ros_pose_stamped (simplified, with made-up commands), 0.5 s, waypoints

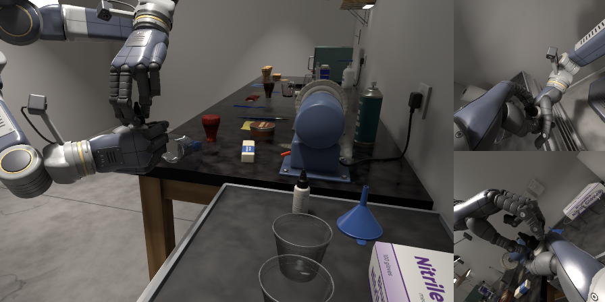R 475 128 178, 23 97 8, 97 -23 7, 0, tips 21 55 116, 20 40 74, 5 36 71, -10 33 67, -19 27 79. L 461 68 216, 3 2 -100, -8 100 2, 32, tips 15 -23 124, 24 -71 125, 6 -70 125, -10 -40 65, -21 -39 59. Camera 754 -383 342, -27 90 -35, 96 29 0
right_pose: {position: {x: 0.4746, y: 0.1284, z: 0.1783}, orientation: {x: -0.516, y: -0.440, z: -0.592, w: 0.435}}
right_gripper: {position: 0.0000}
right_thumb: {thumb_x: 0.0211, thumb_y: 0.0548, thumb_z: 0.1160}
right_index: {index_x: 0.0195, index_y: 0.0400, index_z: 0.0738}
right_middle: {middle_x: 0.0055, middle_y: 0.0355, middle_z: 0.0709}
right_ring: {ring_x: -0.0102, ring_y: 0.0325, ring_z: 0.0668}
right_little: {little_x: -0.0186, little_y: 0.0271, little_z: 0.0791}
left_pose: {position: {x: 0.4608, y: 0.0677, z: 0.2158}, orientation: {x: -0.038, y: 0.999, z: 0.008, w: 0.013}}
left_gripper: {position: 0.0322}
left_thumb: {thumb_x: 0.0145, thumb_y: -0.0234, thumb_z: 0.1242}
left_index: {index_x: 0.0241, index_y: -0.0707, index_z: 0.1249}
left_middle: {middle_x: 0.0064, middle_y: -0.0705, middle_z: 0.1250}
left_ring: {ring_x: -0.0097, ring_y: -0.0398, ring_z: 0.0653}
left_little: {little_x: -0.0214, little_y: -0.0385, little_z: 0.0589}

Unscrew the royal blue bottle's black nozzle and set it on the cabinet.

right_pose: {position: {x: 0.4746, y: 0.1282, z: 0.1792}, orientation: {x: -0.515, y: -0.440, z: -0.592, w: 0.436}}
right_thumb: {thumb_x: 0.0210, thumb_y: 0.0602, thumb_z: 0.1133}
right_index: {index_x: 0.0196, index_y: 0.0383, index_z: 0.0699}
right_middle: {middle_x: 0.0055, middle_y: 0.0364, middle_z: 0.0671}
right_ring: {ring_x: -0.0109, ring_y: 0.0348, ring_z: 0.0645}
right_little: {little_x: -0.0174, little_y: 0.0267, little_z: 0.0788}
left_pose: {position: {x: 0.4603, y: 0.0665, z: 0.2172}, orientation: {x: 0.375, y: 0.927, z: 0.014, w: 0.010}}
left_gripper: {position: 0.0326}
left_thumb: {thumb_x: 0.0147, thumb_y: -0.0231, thumb_z: 0.1242}
left_index: {index_x: 0.0242, index_y: -0.0708, index_z: 0.1249}
left_middle: {middle_x: 0.0064, middle_y: -0.0703, middle_z: 0.1249}
left_ring: {ring_x: -0.0097, ring_y: -0.0398, ring_z: 0.0658}
left_little: {little_x: -0.0212, little_y: -0.0386, little_z: 0.0589}
